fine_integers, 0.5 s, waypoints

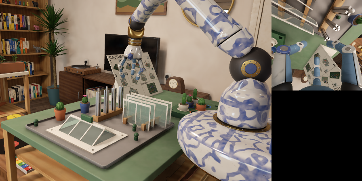R 601 -155 200, 13 -9 -99, 99 -3 14, 61, tips 0 -39 146, 33 20 146, -33 20 146. Base. Camera -59 727 410, 56 -79 -25, -80 -59 6
60088,-15543,20038,21454,20728,518,6123,0,-3851,14616,3335,1979,14607,-3321,1958,14617,0,0,0

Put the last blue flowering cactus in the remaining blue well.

74581,-2177,19020,22037,18984,1764,6123,0,-3854,14613,3302,1916,14601,-3335,1977,14617,10,10,1
